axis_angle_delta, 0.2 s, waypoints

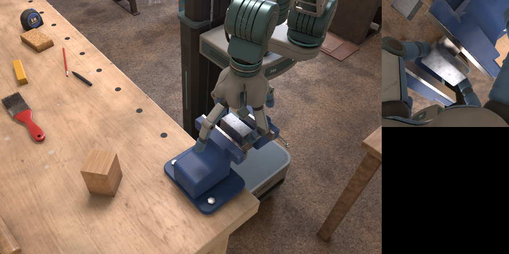R 369 -393 1000, 0 0 -100, -100 0 0, 68, tips 0 -44 157, 108 0 147, 0 43 158, -107 0 147. Camera 705 -791 1549, -53 42 -74, 63 78 0

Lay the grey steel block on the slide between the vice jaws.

position: 0.0 0.1 -1.6; gripper: 5.3; thumb: 0.0 2.6 -0.8; index: -0.1 0.0 0.0; middle: 0.0 -4.1 -1.9; ring: -0.1 0.0 0.0
